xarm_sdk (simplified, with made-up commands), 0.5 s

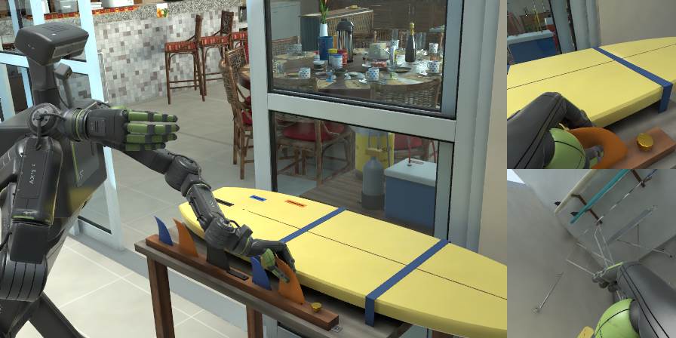R 410 -337 1354, 85 51 -13, 52 -85 10, 96, tips 15 -12 123, 21 106 124, 4 106 125, -13 107 122, -28 104 102. L 626 -34 834, 49 -27 -83, -69 -70 -19, 1, tips 16 -38 124, 21 -55 126, 4 -53 124, -13 -49 122, -28 -51 109. Base. Camera 705 -1408 1630, -11 94 -33, 99 10 -5
right.set_servo_cartesian([409.6, -336.9, 1354.1, 141.2, -80.4, 69.9])
right.set_gripper_position(850)
right.move_thumb(14.9, -12.0, 123.1)
right.move_index(21.1, 105.6, 124.2)
right.move_middle(3.9, 106.3, 125.3)
right.move_ring(-12.5, 106.7, 121.6)
right.move_little(-28.2, 104.3, 102.2)
left.set_servo_cartesian([626.0, -34.4, 834.1, -167.3, -32.2, -51.7])
left.set_gripper_position(9)
left.move_thumb(15.5, -38.0, 123.7)
left.move_index(20.7, -55.1, 125.6)
left.move_middle(4.1, -52.9, 124.2)
left.move_ring(-12.6, -49.2, 122.1)
left.move_little(-27.9, -51.2, 109.2)
base.move(0.0, 0.0, 0.0)

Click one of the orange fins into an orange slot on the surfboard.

right.set_servo_cartesian([409.6, -337.0, 1354.2, 140.7, -80.4, 70.5])
left.set_servo_cartesian([625.6, 4.9, 918.2, -167.3, -32.1, -51.8])
left.set_gripper_position(0)
left.move_thumb(16.4, -47.2, 120.7)
left.move_index(20.2, -47.8, 122.8)
left.move_middle(4.1, -52.0, 123.9)
left.move_ring(-12.6, -47.9, 121.5)
left.move_little(-27.8, -51.2, 109.2)
base.move(-0.1, -0.1, 0.0)
